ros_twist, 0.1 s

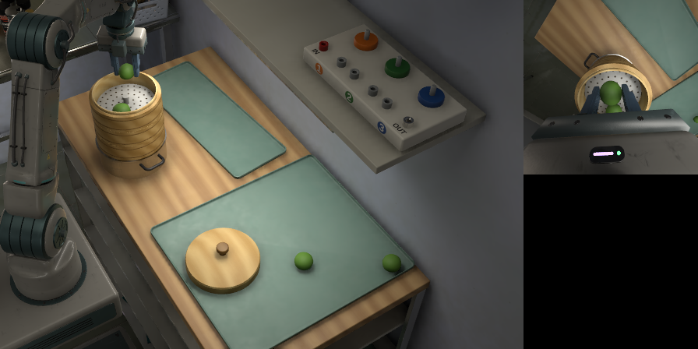R 439 367 261, 0 0 -100, 79 -61 -1, 39. Base. Camera -55 -1014 1442, 37 56 -74, 85 -53 2

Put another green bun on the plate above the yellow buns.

twist: {linear: {x: 0.008, y: 0.000, z: -0.154}, angular: {x: 0.00, y: 0.00, z: 0.00}}
gripper: {position: 0.038}
cmd_vel: {linear: {x: 0.000, y: 0.000}, angular: {z: 0.00}}
